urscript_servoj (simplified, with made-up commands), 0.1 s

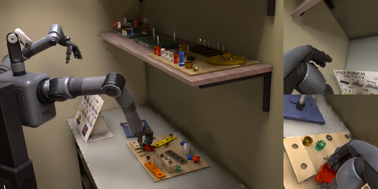R joints 56 98 -115 102 -26 -13 135, 453 -455 860, -1 1 -100, 99 -14 -1, 36, tips 17 22 124, 26 75 124, 6 75 125, -13 40 63. L joints 81 58 -44 117 70 -102 69, 556 87 1315, 0 0 -100, -100 0 0, 96, tips 17 13 122, 29 -106 123, 6 -107 125, -18 -107 121. Torso joints 743. Base. Camera -1045 -1360 1779, 81 49 -33, 49 -87 -7
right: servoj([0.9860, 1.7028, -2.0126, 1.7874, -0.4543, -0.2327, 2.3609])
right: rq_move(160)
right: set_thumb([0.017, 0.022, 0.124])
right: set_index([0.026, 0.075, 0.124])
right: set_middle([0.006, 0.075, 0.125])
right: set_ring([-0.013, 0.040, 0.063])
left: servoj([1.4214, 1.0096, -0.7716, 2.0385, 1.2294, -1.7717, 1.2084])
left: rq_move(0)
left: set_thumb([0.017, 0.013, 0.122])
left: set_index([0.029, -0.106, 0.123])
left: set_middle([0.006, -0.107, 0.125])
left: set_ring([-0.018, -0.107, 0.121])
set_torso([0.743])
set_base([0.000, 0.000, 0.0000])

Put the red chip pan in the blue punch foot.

right: servoj([1.1770, 1.7361, -2.1546, 1.8920, -0.1855, -0.2999, 2.1284])
right: rq_move(198)
right: set_thumb([0.017, 0.032, 0.122])
right: set_index([0.026, 0.070, 0.124])
right: set_middle([0.006, 0.070, 0.124])
right: set_ring([-0.013, 0.040, 0.061])
left: servoj([1.4199, 1.0109, -0.7710, 2.0385, 1.2294, -1.7703, 1.2071])
